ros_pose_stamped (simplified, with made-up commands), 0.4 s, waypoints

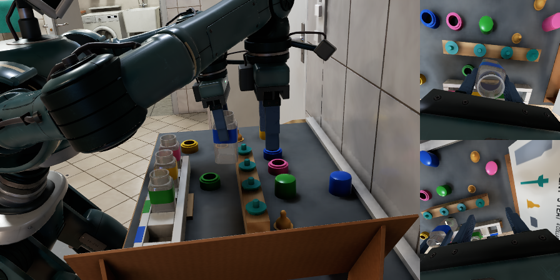R 479 -225 266, -1 0 -100, -1 -100 0, 67. L 410 -28 198, 14 -2 -99, -14 -99 0, 51. Base. Camera 398 -808 509, -3 92 -39, 100 -1 -8
right_pose: {position: {x: 0.4792, y: -0.2247, z: 0.2661}, orientation: {x: -1.000, y: 0.007, z: 0.003, w: 0.002}}
right_gripper: {position: 0.0673}
left_pose: {position: {x: 0.4104, y: -0.0283, z: 0.1984}, orientation: {x: 0.995, y: -0.068, z: 0.072, w: 0.005}}
left_gripper: {position: 0.0513}
base: {forward: 0.0000, left: 0.0000, turn_left: 0.000}

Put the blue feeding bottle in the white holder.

right_pose: {position: {x: 0.5103, y: -0.2576, z: 0.2671}, orientation: {x: -1.000, y: 0.007, z: 0.000, w: 0.000}}
left_pose: {position: {x: 0.3452, y: -0.1063, z: 0.1910}, orientation: {x: 0.997, y: -0.032, z: 0.070, w: 0.003}}
left_gripper: {position: 0.0484}
base: {forward: -0.0001, left: -0.0001, turn_left: 0.000}
